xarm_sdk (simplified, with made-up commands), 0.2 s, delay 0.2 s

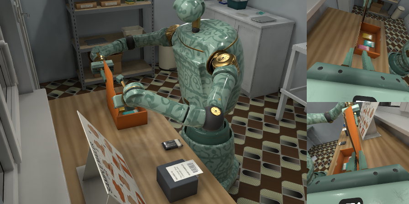R 564 -106 186, 4 96 -29, 100 -4 1, 8. L 568 157 191, 2 -80 -60, -100 -1 -2, 26. Base. Camera 858 1191 827, -33 -79 -51, -92 39 -1
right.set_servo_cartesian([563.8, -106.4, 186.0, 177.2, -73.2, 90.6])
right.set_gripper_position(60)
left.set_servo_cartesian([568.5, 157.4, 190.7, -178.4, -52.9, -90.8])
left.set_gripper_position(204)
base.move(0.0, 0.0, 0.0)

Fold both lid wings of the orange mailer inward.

right.set_servo_cartesian([564.2, -106.7, 186.1, 177.0, -73.2, 90.6])
right.set_gripper_position(3)
left.set_servo_cartesian([599.8, 154.8, 180.4, -178.6, -52.8, -90.8])
base.move(0.0, -0.1, 0.0)
